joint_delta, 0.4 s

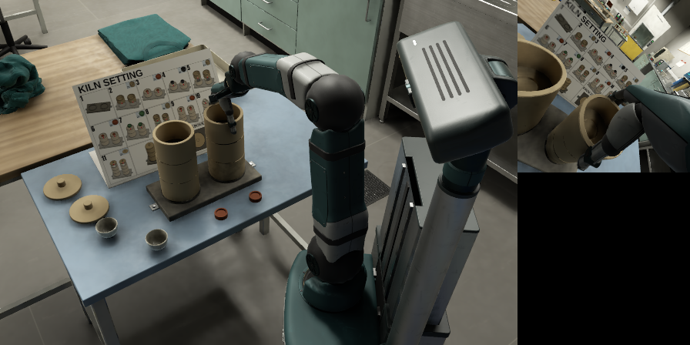R joints 57 4 110 29 0, 350 -426 210, 0 -1 -100, 54 -84 1, 96, tips 15 -12 123, 22 110 122, 5 104 125. Torso joints 475. Base. Camera 156 680 1006, 7 -75 -66, -100 -9 0

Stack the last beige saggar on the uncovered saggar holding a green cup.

R501503503495499500t500496499i500504497m500505498
